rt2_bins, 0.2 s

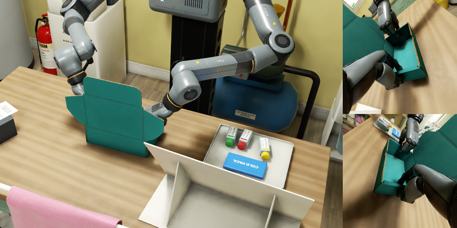R 588 -127 54, 2 0 -100, 35 94 1, 0, tips 13 37 122, 24 54 122, 6 45 62, -14 43 56. L 584 80 50, 2 3 -100, -39 92 2, 0, tips 13 -35 122, 24 -51 122, 6 -46 62, -14 -43 57. Base. Camera 1551 482 1001, -73 -26 -64, -36 93 3

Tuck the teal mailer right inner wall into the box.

0 128 128 128 128 128 128 255 127 128 129 128 129 129 128 128 128 128 128 128 128 129 128 128 128 128 255 128 128 128 128 128 128 128 128 128 128 128 128 128 128 128
